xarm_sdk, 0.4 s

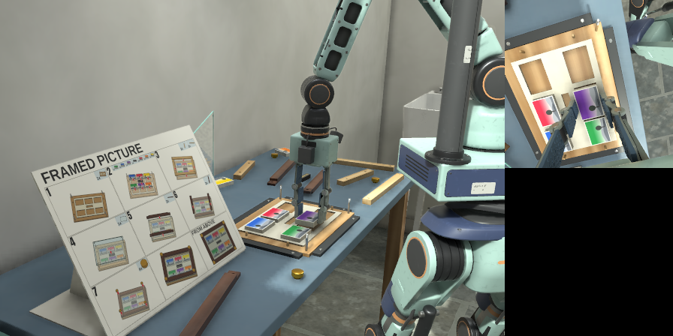R 81 373 46, 0 0 -100, -61 -79 0, 45. Base. Camera -1103 680 516, 95 -13 -29, -13 -99 2
arm.set_servo_cartesian([81.0, 372.8, 45.8, -179.9, -0.1, -37.6])
arm.set_gripper_position(279)
base.move(0.0, 0.0, 0.0)

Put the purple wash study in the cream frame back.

arm.set_servo_cartesian([81.0, 373.1, 36.5, -179.9, -0.1, -37.6])
arm.set_gripper_position(213)
base.move(-0.2, 0.2, 0.0)
